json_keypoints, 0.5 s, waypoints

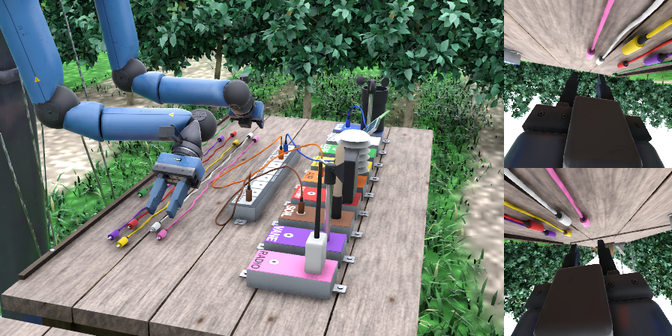R 460 -289 63, -7 -82 -57, 100 -9 0, 36. L 454 396 63, -2 82 -57, -100 -2 0, 36. Base. Camera 971 -1377 582, -27 90 -34, 96 29 1
{"right": {"points": [468.5, -191.2, 132.3, 431.8, -286.6, 63.5, 487.6, -291.6, 63.4]}, "left": {"points": [455.9, 297.8, 131.2, 425.7, 395.8, 62.8, 481.7, 396.9, 62.6]}, "base": [0.0, 0.0, 0.000]}

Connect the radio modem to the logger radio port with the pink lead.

{"right": {"points": [461.0, -190.8, 103.9, 441.5, -289.2, 35.0, 481.5, -288.9, 34.9]}, "left": {"points": [456.8, 297.3, 103.4, 436.2, 395.7, 34.9, 476.2, 395.9, 34.8]}, "base": [-0.1, 0.0, 0.000]}
